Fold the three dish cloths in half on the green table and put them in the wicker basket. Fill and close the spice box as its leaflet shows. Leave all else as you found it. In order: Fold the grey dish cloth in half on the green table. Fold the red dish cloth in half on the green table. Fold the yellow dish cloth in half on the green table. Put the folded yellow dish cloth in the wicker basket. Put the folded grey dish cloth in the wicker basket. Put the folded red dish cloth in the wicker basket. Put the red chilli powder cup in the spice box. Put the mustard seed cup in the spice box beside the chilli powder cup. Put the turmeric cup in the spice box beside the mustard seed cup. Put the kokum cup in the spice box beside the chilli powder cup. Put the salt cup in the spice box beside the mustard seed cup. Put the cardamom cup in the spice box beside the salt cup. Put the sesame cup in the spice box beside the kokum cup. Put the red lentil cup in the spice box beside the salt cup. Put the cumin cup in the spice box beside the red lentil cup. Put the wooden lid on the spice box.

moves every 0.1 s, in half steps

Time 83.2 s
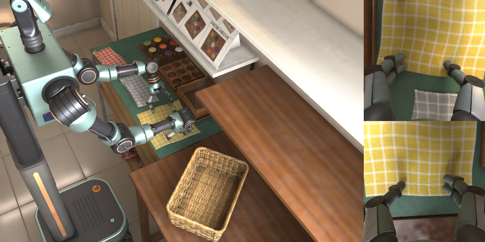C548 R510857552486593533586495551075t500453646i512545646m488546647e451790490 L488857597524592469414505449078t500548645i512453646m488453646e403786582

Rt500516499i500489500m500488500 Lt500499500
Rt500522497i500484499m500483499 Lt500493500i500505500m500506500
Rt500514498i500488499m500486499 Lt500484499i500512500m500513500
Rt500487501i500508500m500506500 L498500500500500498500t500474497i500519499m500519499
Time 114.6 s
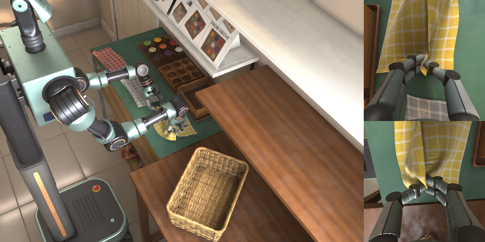C548 R507848550495597522586493551000t500496642i512507646m488507644e443792494 L485855591537587468415518450000t500506646i512493648m488493648e392793574

R494492499504500498500 L492480499
R496490500 L490478497498500500500
R496490498504500498500 L490478497496502502500
R494490497504500498500 L490478497
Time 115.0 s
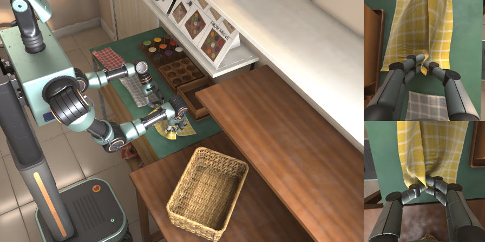C548 R507846550496597524586491551000t500496642i512507646m488507644e442793493 L484851591537586466415517450000t500506646i512493648m488493648e391793574

R492490499504500498500 L489478495
R492488499504500498500 L487476494496500502500
R490484497506500499500 L485474494
R490484497506498499500 L485474492496500502500
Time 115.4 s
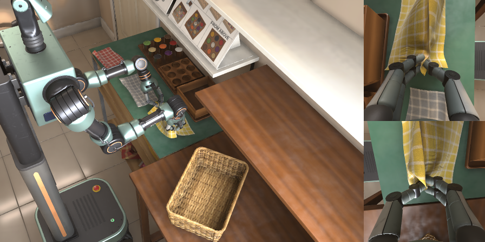C548 R506844551497596528585488551000t500496642i512507646m488507644e440794492 L483846592537586465415516450000t500505646i512493648m488493648e390794574

R490484495506498499500 L483474492
R490484495 L483474492496500502500
R488482497504500500500 L485474494
R486480498506500501500 L483474494498502500500
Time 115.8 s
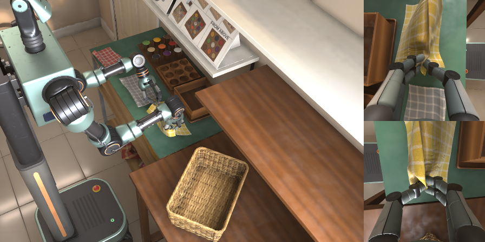C548 R504841550497595531585486551000t500496642i512507646m488507644e438795490 L480842591537586464415515449000t500505646i512493648m488493648e389795573

R484478496508500501500 L481472494498502498500
R481476492506498501500 L479472494
R479472492506498501500 L477472491498500498500
R477472491506500503500 L475474491498500498500
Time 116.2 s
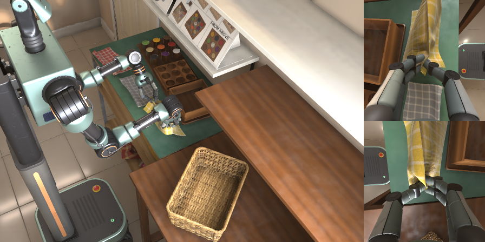C548 R500836549496593535585484551000t500496642i512507646m488507644e435796488 L476836590538585463415516450000t500505646i512493648m488493648e385796572

R477472491506500503500 L475472491498500498500
R477470489506498501500 L473470489498500498500
R473470487508498501500 L473470487498502498500
R473470487 L473468487498502496500
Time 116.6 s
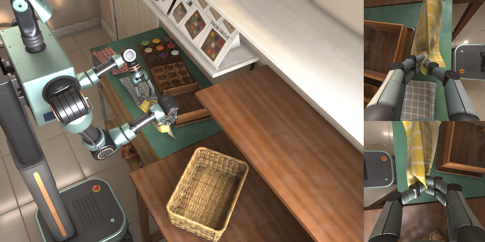C548 R496831548495592539585483551000t500496642i512507646m488507644e431797486 L472832589539584463415517449000t500505646i512493648m488493648e381797569

R475472487504500498500 L473468487
R473468487504500496500 L470464485500500496500
R470466483 L468462482501500494500
R470466481504500498500 L468462480499502494500
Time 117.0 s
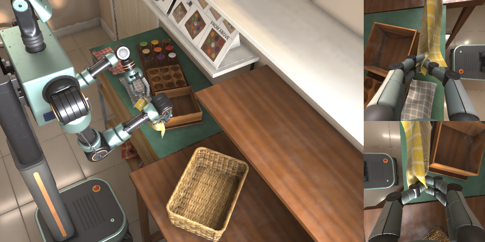C548 R490824546497591542584480550000t500496642i512507646m488507644e426798485 L466826586542583463416520450000t500505646i512493648m488493648e376798566

R470468481504498496500 L470460481499502494500
R475472485504498496500 L474464483501500494500
R481478488 L481470486501500494500
L489478493
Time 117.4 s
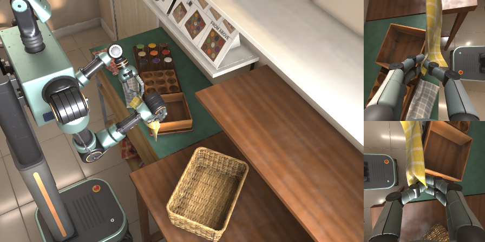C548 R485819543498590544583477550000t500496642i512507646m488507644e421799484 L461820583545581463417524450000t500505646i512493648m488493648e372799563

R498500498 L496490498498502500500
R508514503500500502500 L508508505496500502500
R513524507500500504500 L513520509496500504500
R510518505 L507512507
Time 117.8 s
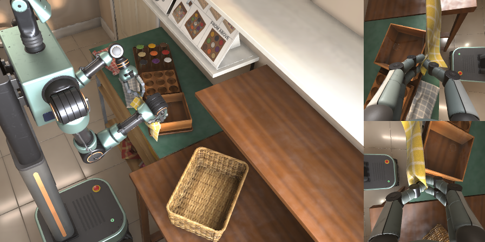C548 R486822544497590544584479550000t500496642i512507646m488507644e423799484 L462822584544581461416521450000t500505646i512493648m488494648e373799565

L502500500
hold
hold
hold
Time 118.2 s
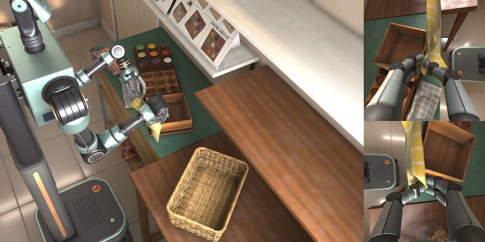C548 R487823544496590544584479550000t500496642i512507646m488507644e423799483 L463822584544581461416521450000t500505646i512493648m488494648e373799566

hold
R510510505498500502500 L508510505500500502500
R517524510496500504500 L515522510500500504500
R521528512496500504500 L519526514499500506500
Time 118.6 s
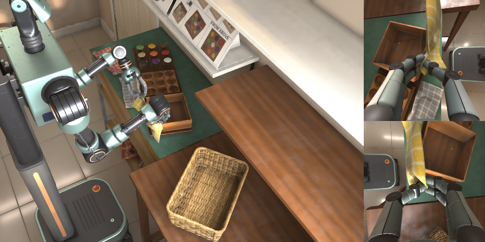C548 R489825545495590542584481551000t500496642i512507646m488507644e426798484 L465825585543581460416520450000t500505646i512493648m488494648e375799567

R521526510496500504500 L521526514497500506500
R521522512 L521524512498500504500
R521520512498502502500 L519522512500500504500
R519520512496502502500 L519520514502500504500
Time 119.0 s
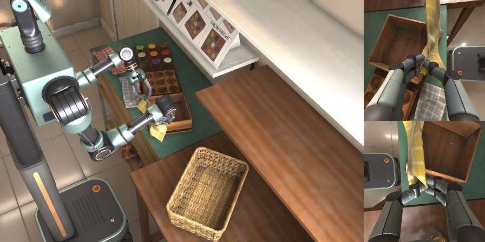C548 R494831548493591540585484551000t500496642i512507646m488507644e431797486 L470831588539582459415516450000t500505646i512493648m488494648e379798571

R521520512496500502500 L521520514500498504500
R521520512496500502500 L521520512500498504500
R523520513498500502500 L521520512500500504500
R521518512498500502500 L521520512500500504500
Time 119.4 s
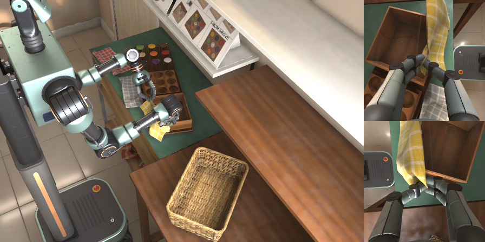C548 R499836551492592537585487551000t500496642i512507646m488507644e436796488 L474836591537583459415513450000t500505646i512493648m488494648e384796575

R519518512496500502500 L521518512500500504500
R521518512496500502500 L521518512500500504500
R519518512498500502500 L519516512
R519516510498500502500 L519516512500500502500
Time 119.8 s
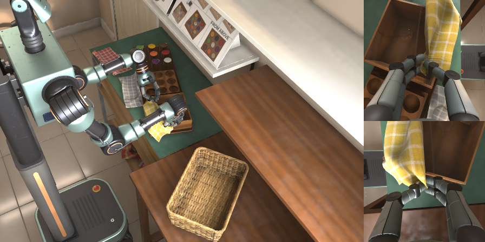C548 R503840554490593535585490551000t500496642i512507646m488507644e442794491 L479840594534584458414510450000t500505646i512493648m488494648e389794579

R519516510496500502500 L519518510500500504500
R519516512494502501500 L519518510502498504500
R521518512 L519524512501498506500
R521518512496500500500 L519532514
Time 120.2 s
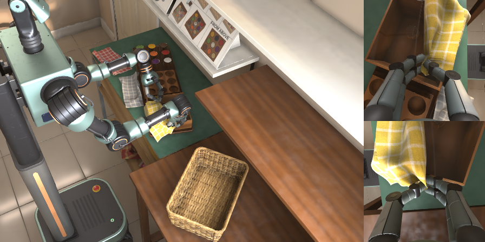C548 R507844556489594532586493551000t500496642i512507646m488507644e447790494 L483841596532585458414508449000t500505645i512493648m488496646e395790582

R523518515494500499500 L520538516501500506500m500525486
R522522517494500501500 L520542516501500506500
R522528517494500501500 L520548516501500506500i500527484m500522489
R524534519494500501500 L520554518501500506500
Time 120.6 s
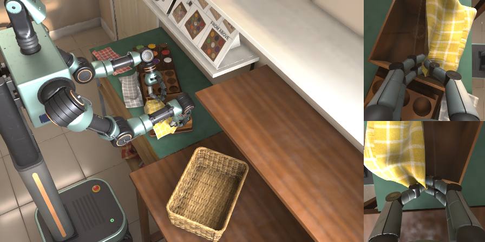C548 R510845557489595529585494552000t500496641i512504643m488507644e453787497 L487842597530586459414506449000t500507645i512494648m488500643e401786586

R526538519492502501500i500482491 L522558519499500506500
R528542519492502501500i500484493 L524564521499500506500
R507510507500500502500 L507506509500500502500
Ri500487496 L509508509498500502500
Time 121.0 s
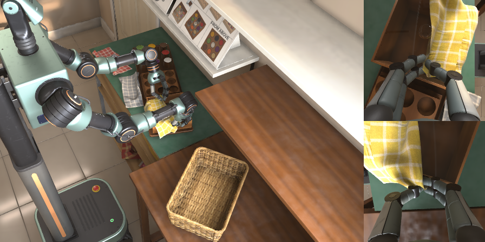C548 R512846558488595528585496552000t500494642i512500640m488506644e456784499 L489842599528587459414504449000t500508646i512495647m488501643e404783588

R502508504
L502510504500500498500
hold
hold
